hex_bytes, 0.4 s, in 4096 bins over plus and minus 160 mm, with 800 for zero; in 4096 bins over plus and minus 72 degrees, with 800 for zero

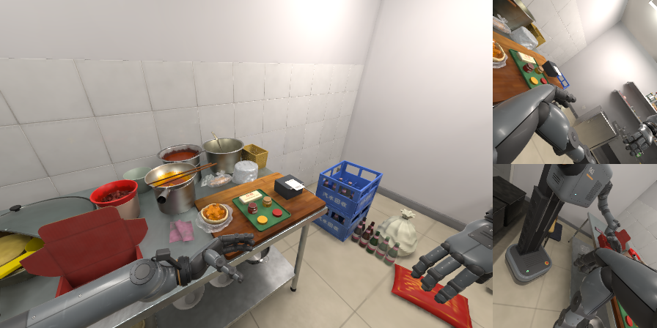R 431 391 223, 0 100 1, -98 1 -21, 96, tips 17 -13 122, 29 106 123, 6 107 125, -18 107 121. L -5 423 310, 98 0 -22, -22 -11 -97, 96, tips 17 13 122, 29 -106 123, 6 -107 125, -18 -107 121. Base. Head 13 27. Camera 656, 0 46 89, 100 0 0

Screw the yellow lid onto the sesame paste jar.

8008008008008008000008008008008008008008008008008008008007FE8027FA8018047FB000800800800800800800800800800800800800B6980380A800800
